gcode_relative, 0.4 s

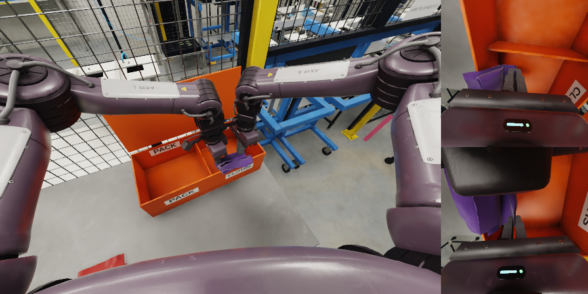R 502 -123 101, -11 5 -99, 94 34 -8, 5. L 469 -29 100, -5 -11 -99, 94 34 -9, 4. Base. Head -6 53. Camera 131 -8 627, 60 -6 -80, -10 -100 0

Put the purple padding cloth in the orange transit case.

T1 G91 G1 X5.5 Y2.2 Z-15.1 A0.0 B0.0 C0.0 S7.0
T2 G91 G1 X5.5 Y1.9 Z-15.4 A-0.4 B0.1 C-0.1 S0.0
